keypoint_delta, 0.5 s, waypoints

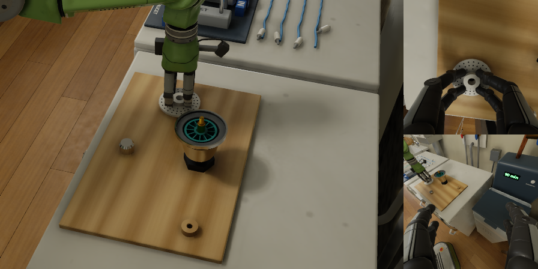R -232 539 298, 67 61 41, 45 10 -89, 126, tips 18 -74 147, 18 74 147, -18 74 147, -18 -74 147. L -8 774 875, 0 100 0, -7 0 -100, 16, tips 18 16 147, 18 -16 147, -18 -17 147, -18 18 146. Base. Camera 807, 3 71 70, 100 -5 0

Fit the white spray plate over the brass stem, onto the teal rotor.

R500500500501501500501501500 L500502499500499509499499495t500500500i500507500m500505500r500498500 B500500500
